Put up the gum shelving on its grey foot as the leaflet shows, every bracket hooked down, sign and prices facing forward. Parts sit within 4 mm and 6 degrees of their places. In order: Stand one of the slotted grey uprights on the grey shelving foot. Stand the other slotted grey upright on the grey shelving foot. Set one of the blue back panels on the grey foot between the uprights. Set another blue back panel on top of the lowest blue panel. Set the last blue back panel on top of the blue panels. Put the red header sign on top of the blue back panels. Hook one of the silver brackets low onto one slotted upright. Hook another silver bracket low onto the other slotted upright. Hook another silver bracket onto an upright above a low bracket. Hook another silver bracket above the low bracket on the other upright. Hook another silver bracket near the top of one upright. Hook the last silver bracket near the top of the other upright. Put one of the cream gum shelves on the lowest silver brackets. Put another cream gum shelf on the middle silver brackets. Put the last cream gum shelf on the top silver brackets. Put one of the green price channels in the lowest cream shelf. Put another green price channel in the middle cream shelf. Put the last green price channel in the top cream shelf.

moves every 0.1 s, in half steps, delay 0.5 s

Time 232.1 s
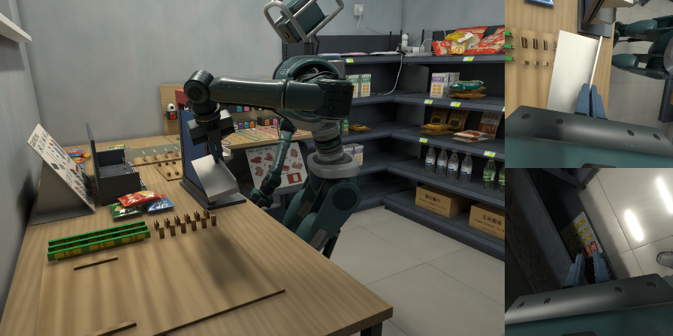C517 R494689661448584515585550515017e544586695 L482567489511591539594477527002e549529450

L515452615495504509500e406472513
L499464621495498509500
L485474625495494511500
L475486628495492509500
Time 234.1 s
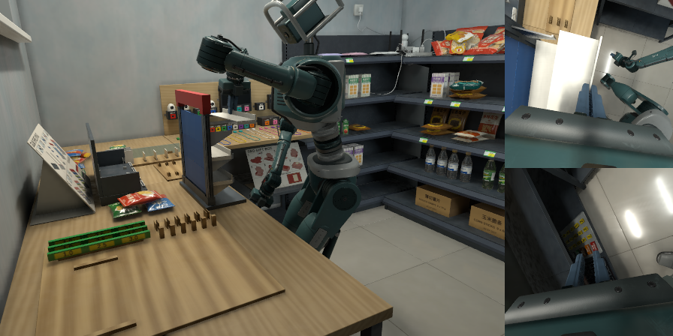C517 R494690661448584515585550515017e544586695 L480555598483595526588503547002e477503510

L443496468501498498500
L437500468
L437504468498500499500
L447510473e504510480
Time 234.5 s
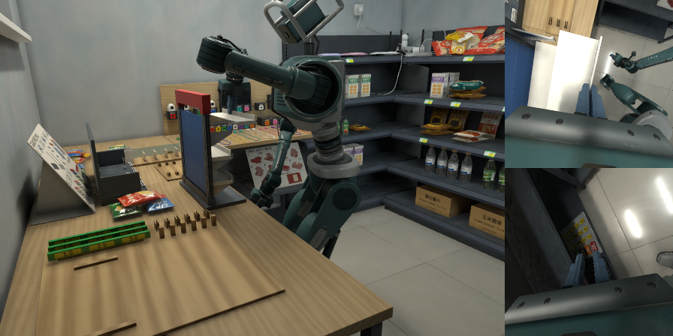C517 R494690661448584515585550515017e544586695 L478554597483595527588502547002e478504506

L464516481496500499500
L480514490
L495510496496500499500
L501506498
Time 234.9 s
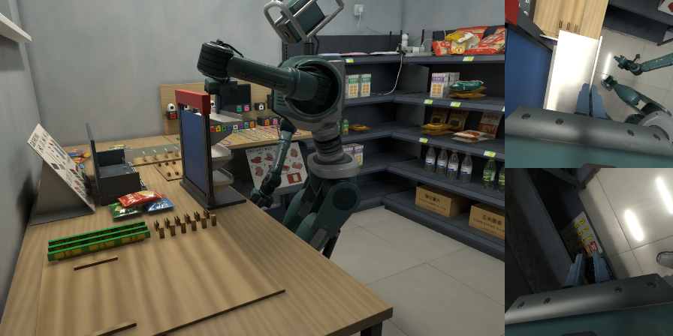C517 R494689661448584515585550515017e544586695 L466553591485595528588500547002e479508500

L503504497
L502502494498498499500
L502502494
L503502497500500500500
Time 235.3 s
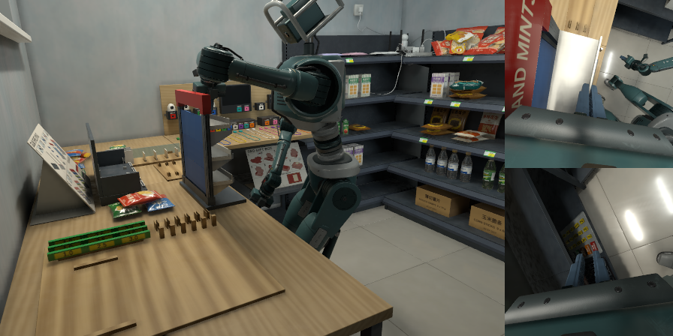C517 R494689661448584515585550515017e544586695 L459556587486595526588500547002e479510499

L502502499502500501500
L501504498503500503500
L500506500503500503500
L499508502501500502500
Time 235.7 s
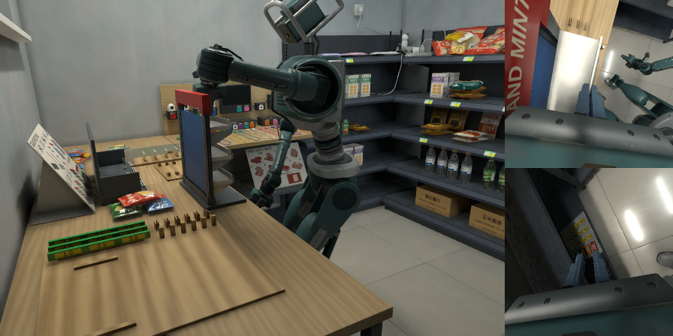C517 R494689661448584515585550515017e544586695 L459557586486596525588501547002e479510498

L501510502501500504500
L501508502
hold
hold
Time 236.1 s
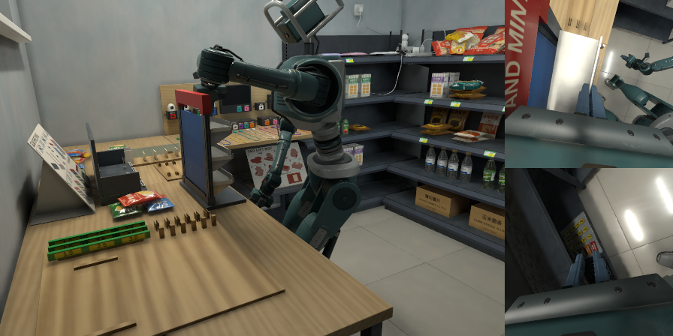C517 R494689661448584515585550515017e544586695 L460558586485595527588501547002e479510497

L500504500501500498513
hold
hold
hold
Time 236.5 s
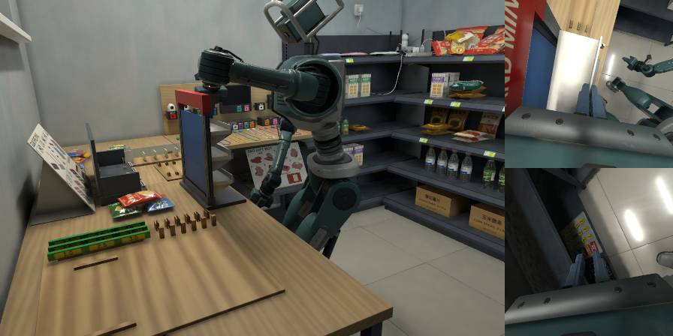C517 R494689661448584515585550515017e544586695 L460560586482594528588503547002e479511497

hold
hold
hold
L498472499
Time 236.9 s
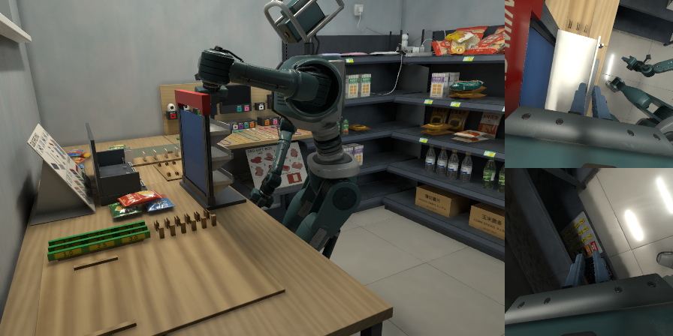C517 R494689661448584515585550515017e544586695 L460559587482594528588503547015e479511497

L502442501
L525448514
L552476522502500501507
L570482503509506497500
L580476470517512491500
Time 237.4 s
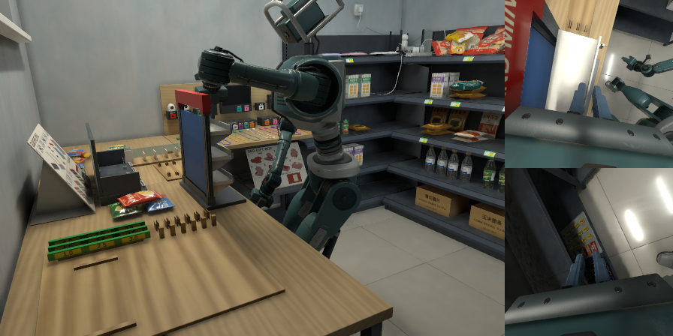C517 R494690661448584515585550515017e544586695 L460558586483595528588502547015e479510497

L577472434527516487500e556528392
L571472411533518489500
L565474397535516494500
L560480393535512496500
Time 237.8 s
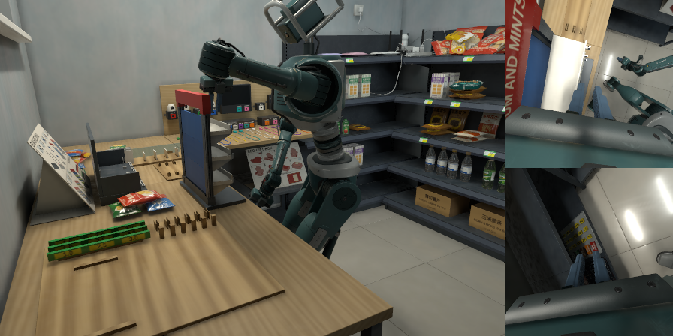C517 R494690661448584515585550515017e544586695 L467550589483594529589502546022e480506498

L545490394534506500500e659578390
L528500394533498502500e682574411
L505518395533488502500e700536440
L485534397534480500500e701500473
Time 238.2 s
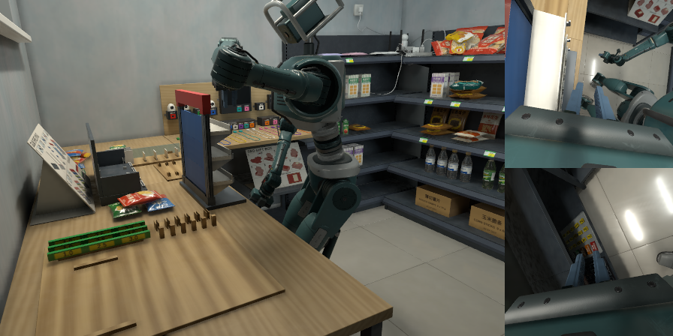C517 R494689661448584515585550515017e544586695 L484544571494585552593486533022e497515470

L467546404534472500500e668470499
L448560409532464504500e620468512
L433568417527456506500
L423572424524450510500
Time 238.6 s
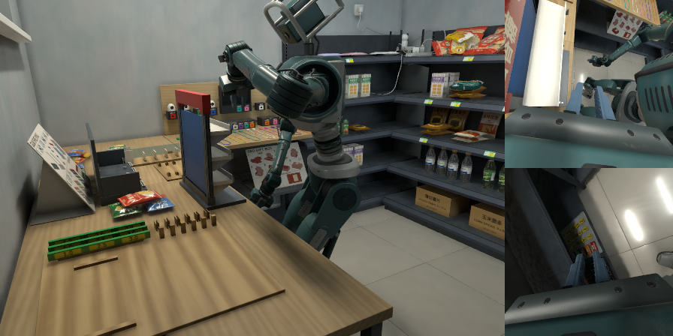C517 R494690661448584515585550515017e544586696 L490543551494572569594480529022e524527454

L415578430517448512500
L409580437510446509500
L405582442504444507500
L404582445500444506500
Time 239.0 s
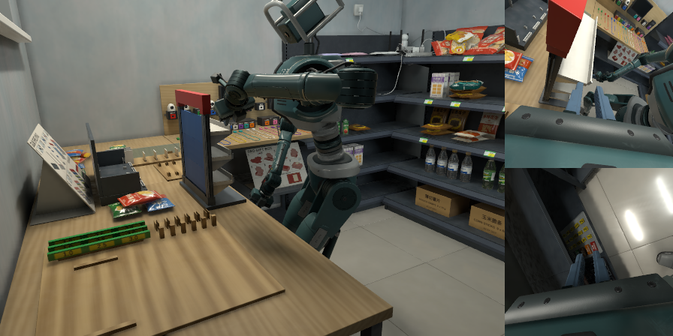C517 R494689661448584515585550515017e544586695 L479556529472551582584471547022e562523451

L403584447495442503500
L403582449492438500500
L406578452492438500500
L411576456489438496500
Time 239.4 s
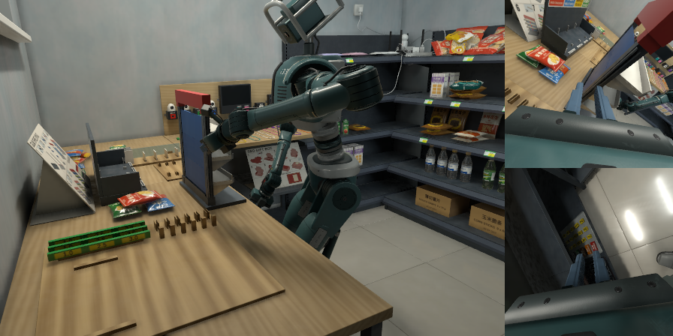C517 R494689661448584515585550515017e544586695 L460573515438540568561470573022e560525451

L417570458486440491500
L426566463481442486500
L435556467480444483500
L445546475479446481500
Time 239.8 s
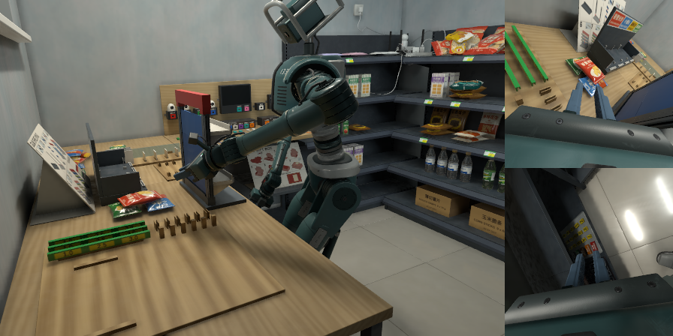C517 R494689661448584515585550515017e544586695 L440590503415542533523474594022e543533450

L458534481482456482500
L469522491487468488500e429512541
L480510496492482493500e456504526
hold
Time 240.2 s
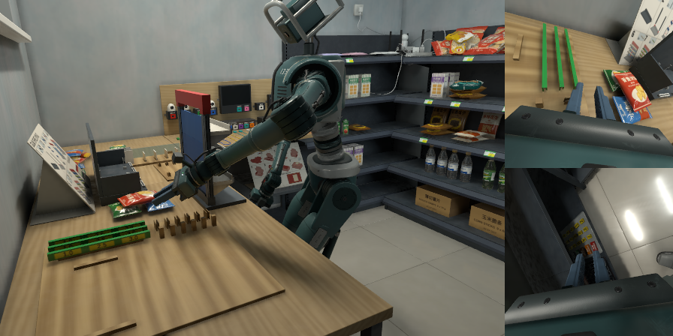C517 R494689661448584515585550515017e544586695 L424605494415551489479486597022e520541456

L498498501500498500500
hold
hold
L498508501
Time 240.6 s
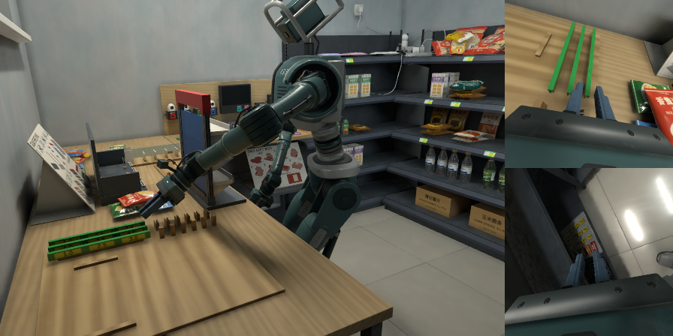C517 R494690661448584515585550515017e544586695 L418612491426557464456499590022e508545463

L498524501501500502500
L496534501
L496534499501500502500
L498524501
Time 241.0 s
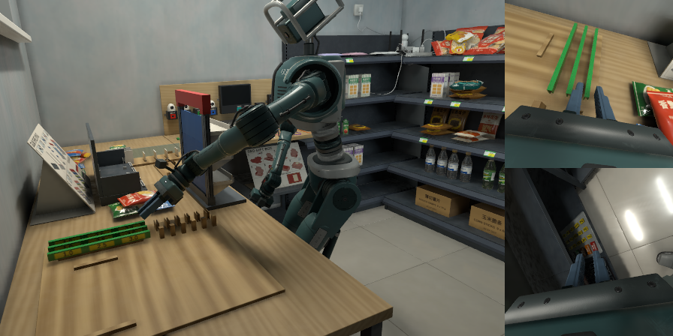C517 R494689661448584515585550515017e544586696 L418612491427557463454500589022e505545464

L500510500
hold
L501500498500500500478
L500500500
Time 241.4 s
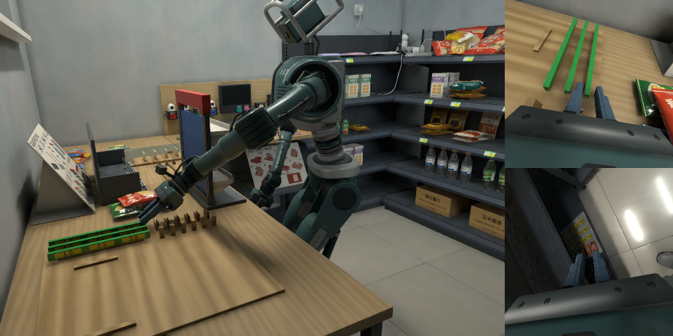C517 R494689661448584515585550515017e544586696 L417618491426557463454498589022e504548466

hold
hold
hold
hold
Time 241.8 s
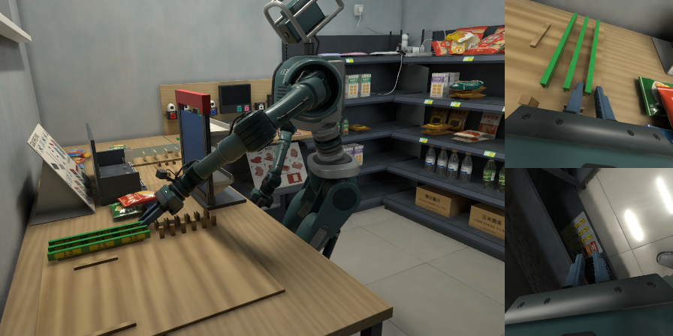C517 R494689661448584515585550515017e544586696 L417619491426557463454498589022e504549466

L499470502
L502440501
L518418497502500492500
L541412488503500482500
L568414483508494473500
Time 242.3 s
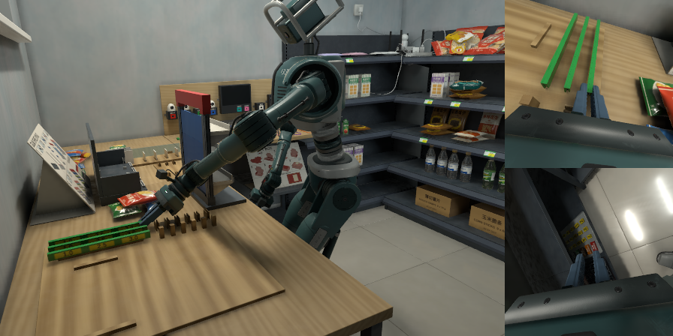C517 R494689661448584515585550515017e544586695 L417619490426557463454498589009e504549466

L589424483514486469500
L605432490519472472500
L614442497520460477500
L617450507518450481500e529478488
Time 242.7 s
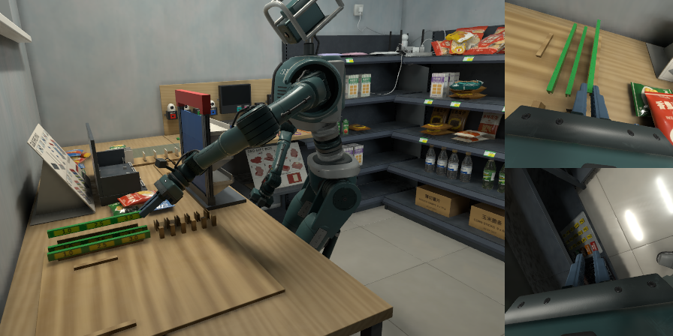C517 R494689661448584515585550515017e544586696 L418609490428559463454499589009e507544463

L619458515517444484500e517480493
L616464525514440490500e502486499
L615468535514440490500e493490502
L611468548514440488500
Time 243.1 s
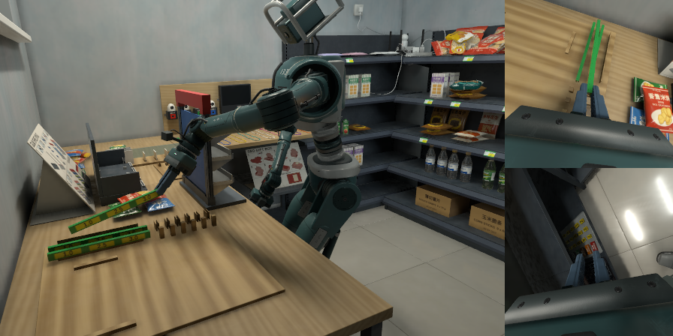C517 R494689661448584515585550515017e544586695 L439590487447576463442499582009e521533455

L607468560515440486500
Re499500502 L602466571513446485500e455482518
L595462579509452484500e441456528
L580452587500458485500e418426548
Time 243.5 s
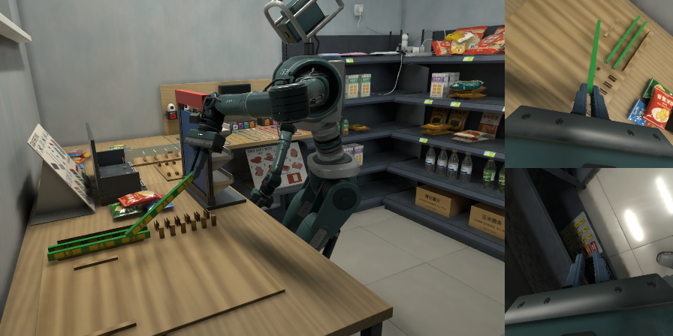C517 R494689661448584515585550515017e544586695 L464581491472586457415498552009e523530454

L566444593490462486500e399400576
L555440594477462487500e397372611
L543436593466460488500e415354641
L533434585456462493500e444354663
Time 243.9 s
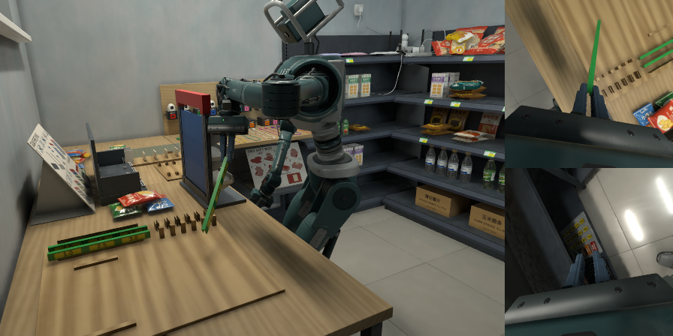C517 R494689661448584515585550515017e543586695 L487574504497592460401503515009e514525457

L527436575451464497500e466382665
L521444563450468499500e477426644
L514450550452474500500e484460621
L509462538462482501500
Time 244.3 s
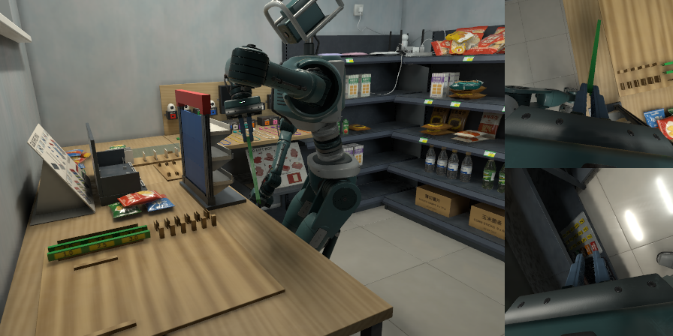C517 R494689661448584515585550515017e543586695 L499564521515588455401512490009e499507472

L507474525475490501500
L505486512487494500500
hold
hold
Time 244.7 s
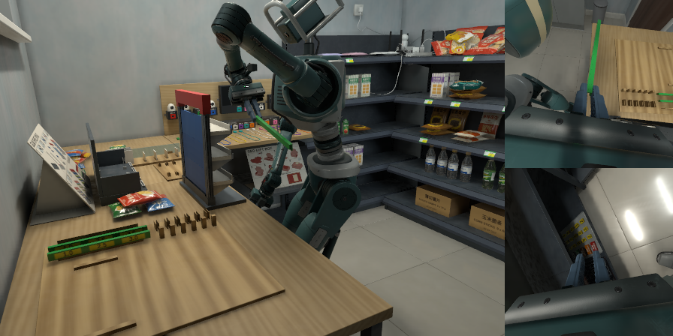C517 R494689661448584515585550515017e543586695 L506550539534565432409505459009e489481511

hold
B500499500
B501495500
B503489500
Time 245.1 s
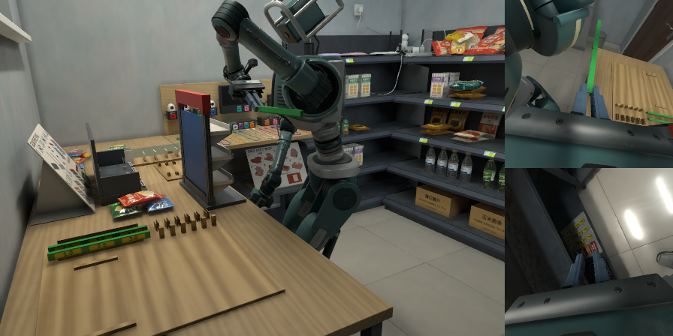C517 R494689661448584515585550515017e543586695 L508545543538554425412497453009e489480518

B505482500
B507477500
B508473500
B509469500
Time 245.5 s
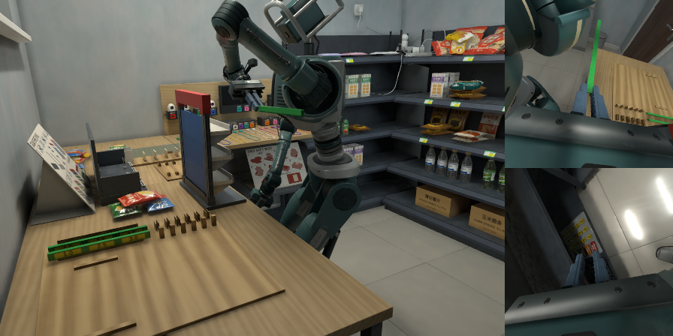C517 R494689662448584515585550515017e543586696 L508545544539554425412497453009e489480519

B510466500
B511465500
B511464500
B510465500
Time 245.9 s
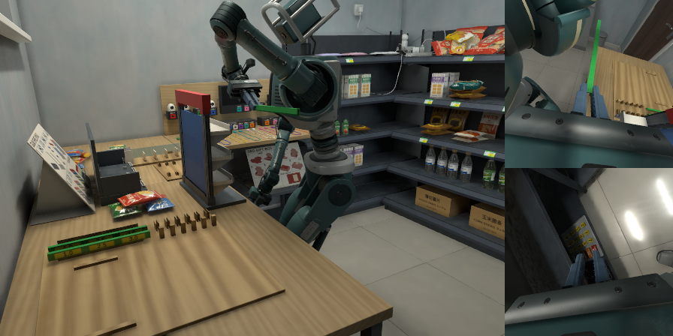C517 R491689669448584515585550515017e541586702 L505545552539554425412497453009e487480525

L499500502 B509467500
B509469500
B509472500
B507477500
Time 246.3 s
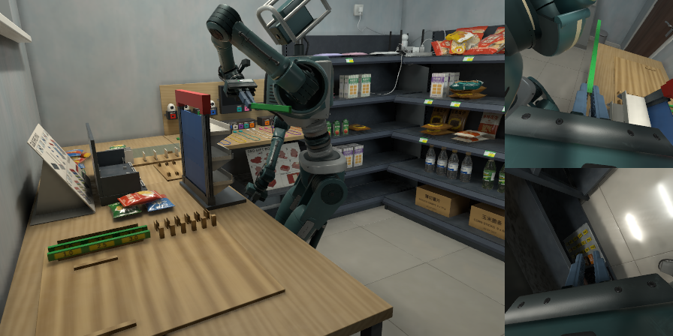C517 R486689686448584515585550515017e536586720 L500545568539554425412497453009e481480543

B505482500
B504487500
B502493500
hold
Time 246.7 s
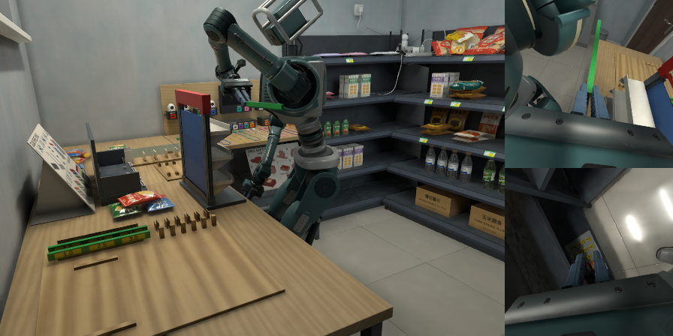C517 R482690699448584515585550515017e532586734 L496545582539554425412497453009e477480557

hold
hold
hold
hold
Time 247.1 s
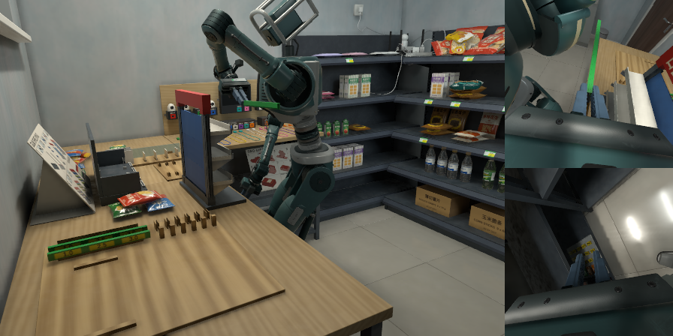C517 R480690705448584515585550515017e530586740 L494545588539554425412497453009e475480563

hold
L492530519506494502500
L479560540511490505500
L467582553511488505500
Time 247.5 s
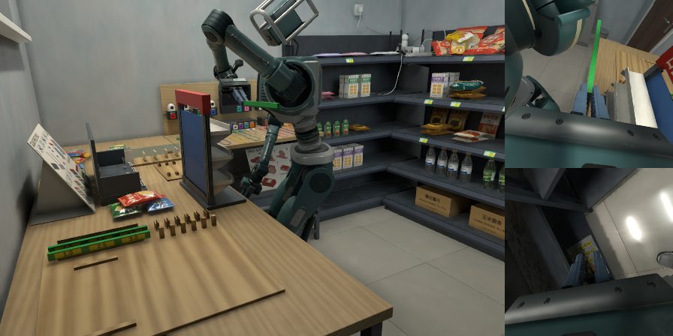C517 R480689705448584515585550515017e530586740 L494545588539554425412497453009e475480563

L460592557509490505500e461556553
L450596554e463562560
L441594549502500501500e464570562
L429590539501502498500e468576555
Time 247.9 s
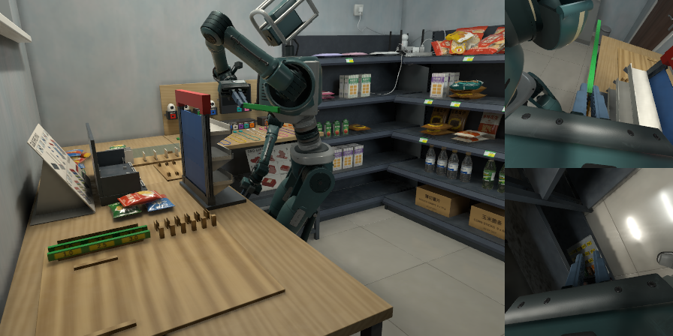C517 R480689705448584515585550515017e530586740 L493549590540556428413498450009e474481563

L422588529499506498500e477576549
L414584514496510499500e482580547
L411574502494512498500e489572543
L419560490490512499500
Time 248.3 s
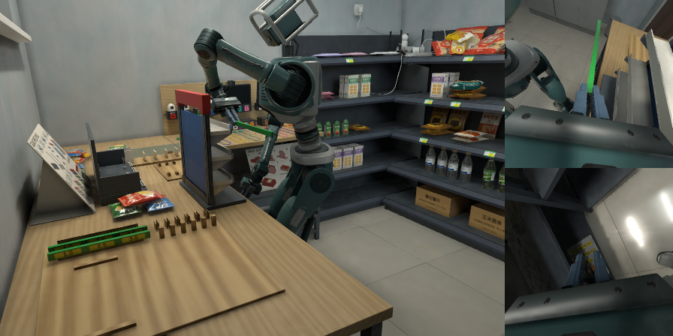C517 R480689705448584515585550515017e530586740 L484569602543560433416499445009e466493574

L436542485488510498500
L464522487
L487506494
hold
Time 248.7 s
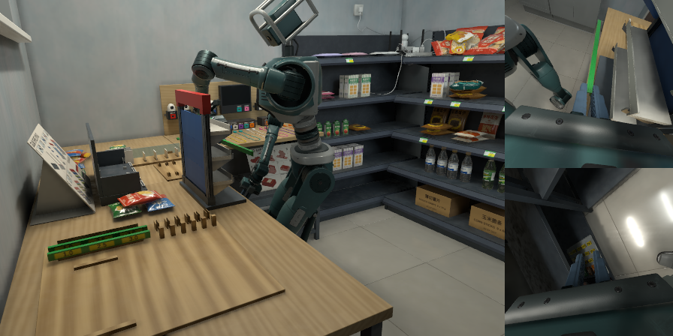C517 R480689705448584515585550515017e530586740 L467587608541558430414499449009e461510586

hold
Le502494507
Le507484519
Le510478528
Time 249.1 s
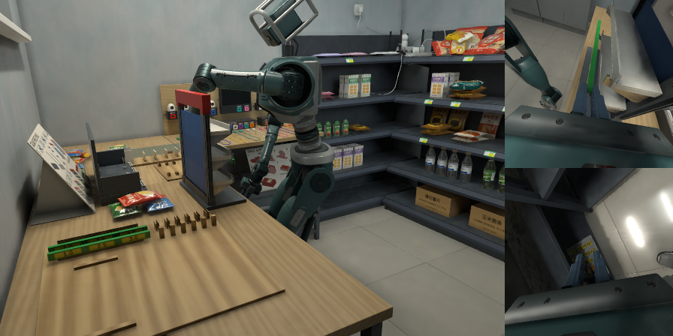C517 R480689705448584515585550515017e530586740 L456595606538554425412497453009e460521591

hold
hold
hold
L483500493
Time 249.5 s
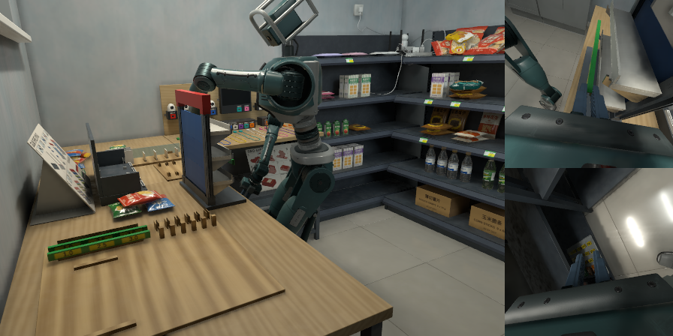C517 R480689705448584515585550515017e530586740 L456595606538554425412497453009e460520593

L471500487499502502500e494514479
L472504487e492520477
L484510491499500502500e494520486
L494514494e496518486
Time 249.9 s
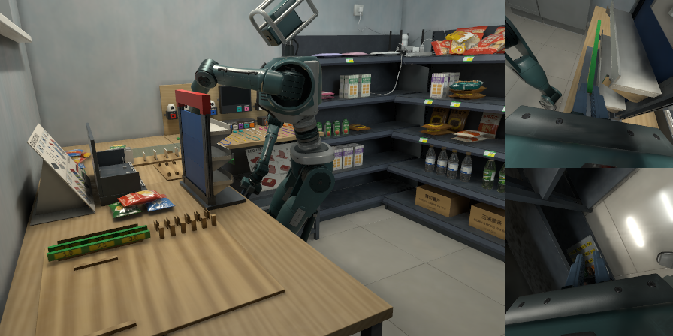C517 R480689705448584515585550515017e530586740 L456595606538554425412497453009e461518595

L499516496e497518491
L501510498e499510496
Le499506496
hold
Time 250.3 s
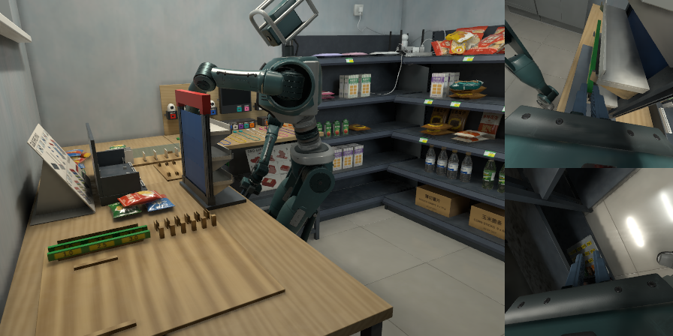C517 R480689705448584515585550515017e530586740 L451595604537554425411497454009e460521592

hold
L504504493504500501500
L509508484506500502500
L508508481506500502500
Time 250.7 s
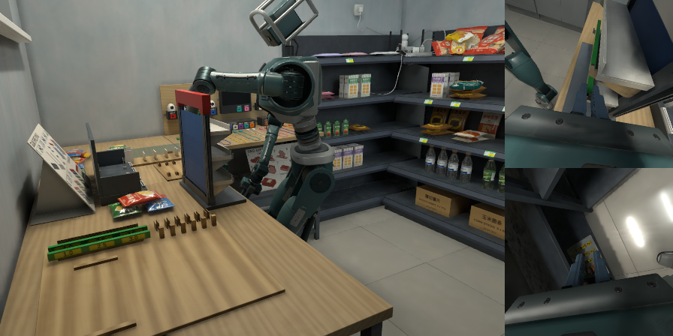C517 R480690705448584515585550515017e530586740 L450598603537554425411496454009e459524591

L507510485503500503500
L504512489503502503500
L502512492504502501500
L499508496
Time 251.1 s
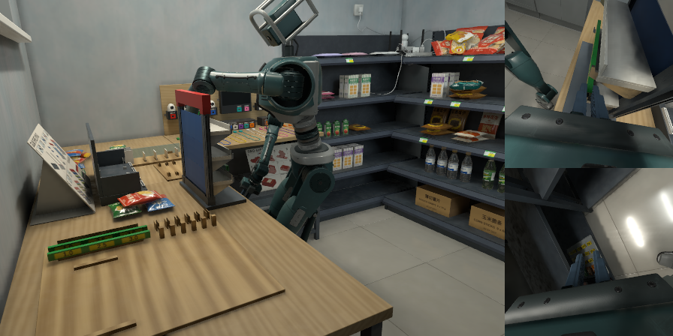C517 R480689705448584515585550515017e530586740 L451598601537556426411496454009e459523588

hold
hold
hold
L498502499503500503513
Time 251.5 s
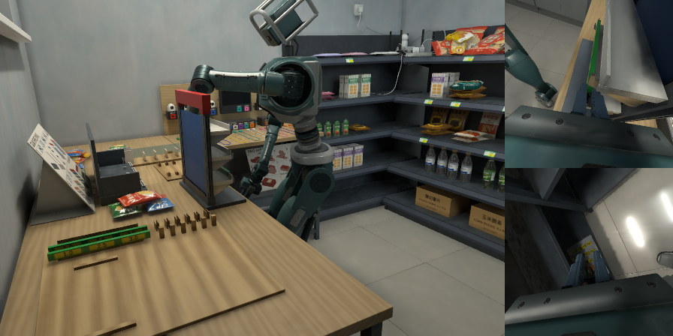C517 R480689705448584515585550515017e530586740 L452601599536559427411496454009e458523585

hold
hold
hold
hold
hold
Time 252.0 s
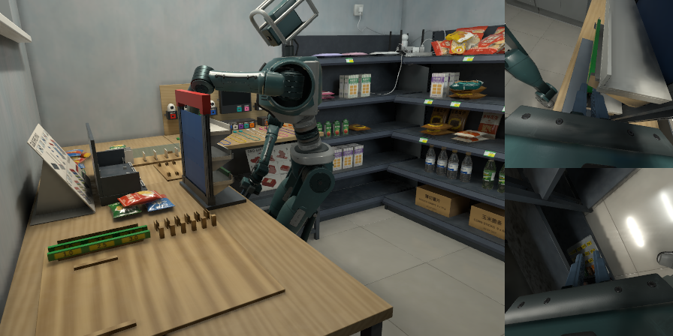C517 R480689705448584515585550515017e530586740 L452601599536558427411496454009e458523585

L488480526e506490523
L473458548500502500500
L454446555508512502500
L437442543518524503500
L417436525525536506500
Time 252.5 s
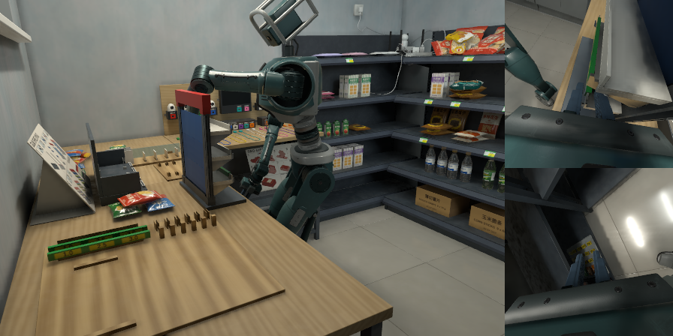C517 R480689705448584515585550515017e530586740 L452601598535560428411496454022e458523584

L403432510532544506500e508438480
L397428496536546505500
L400426486537542503500
L405430469540536500500
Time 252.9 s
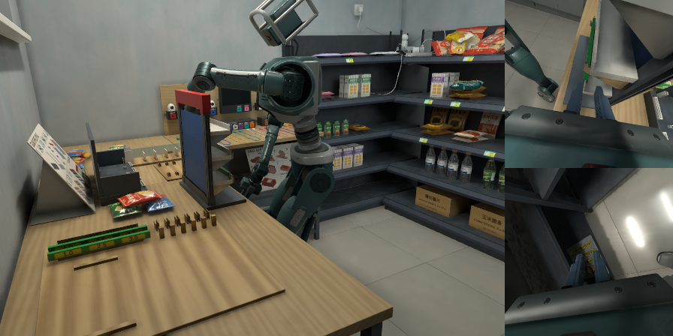C517 R480690705448584515585550515017e530586740 L445592608530563428409497459022e460520590

L410432454542532498500e507466416
L418438439546532499500e511472403
L430442428547532502500e514482391
L443446413546534506500e523490377
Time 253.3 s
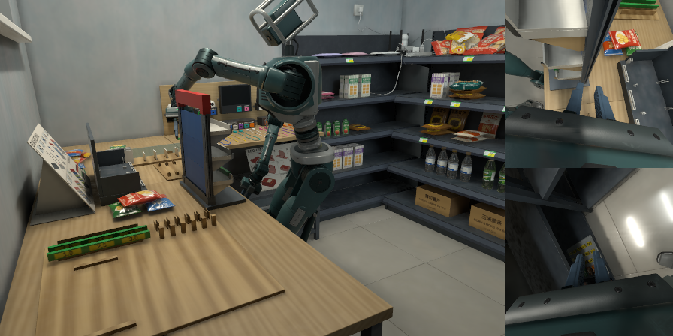C517 R480689705448584515585550515017e530586740 L424577609507580440401500489022e461508586

L458452406545536510500e533500372
L473460398541538515500e545510367
L483468392540538521500e557520369
L491482386536538526500e566534372
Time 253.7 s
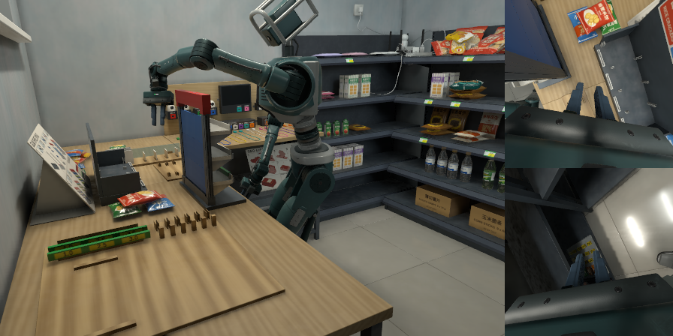C517 R480689705448584515585550515017e530586740 L404561597495596473401499516022e463500562

L495496386533536529500e576548383
L498514384527532533500e575558398
L502530385522530538500e575562412
L503544388511526539500
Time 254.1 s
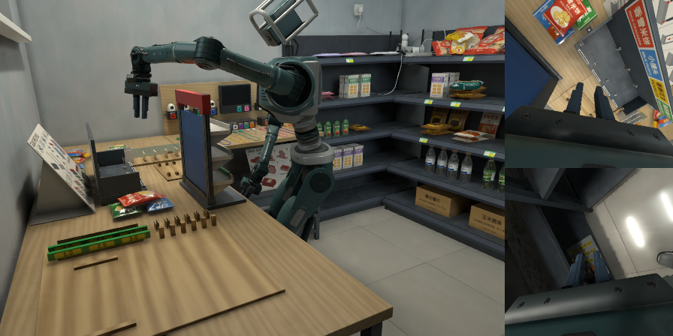C517 R480689705448584515585550515017e530586740 L397553578483599503409483537022e469501541

L502554390502522536500
L504564392490518533500
L506570393480516530500
L509572396471512527500e538526478
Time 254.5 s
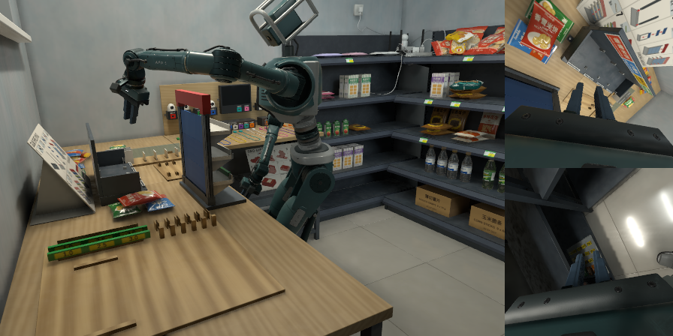C517 R480689705448584515585550515017e530586740 L396553554466588532428454551022e484510516

L510576392466510523500e534520483
L512576393461508517500
L514580391455504511500
L514578391450498508500
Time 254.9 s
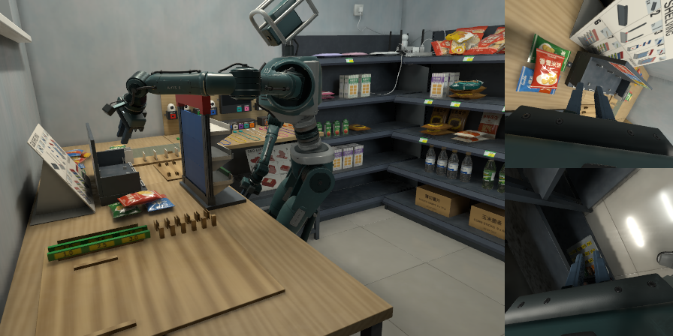C517 R480689705448584515585550515017e530586740 L396567527448577536453439563022e500525502

L519578391446492505500
L521574391445488502500
L521568398448486501500e495506503
L518554420456486501500e488504505
